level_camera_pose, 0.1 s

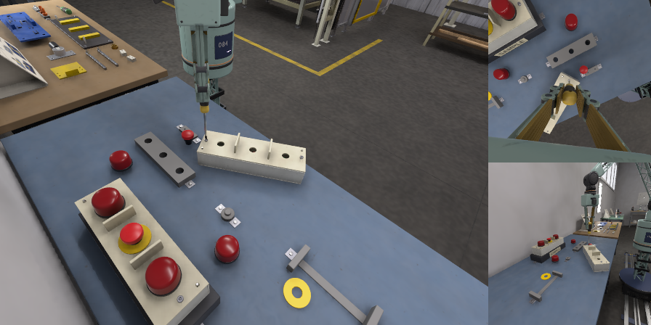R -82 330 549, 0 100 0, -18 0 98, 31. Base. Camera 569, 6 74 68, 100 -8 0
R480583387500600500482500598031 B500500500

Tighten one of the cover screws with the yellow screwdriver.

R479584387501600500468500595020
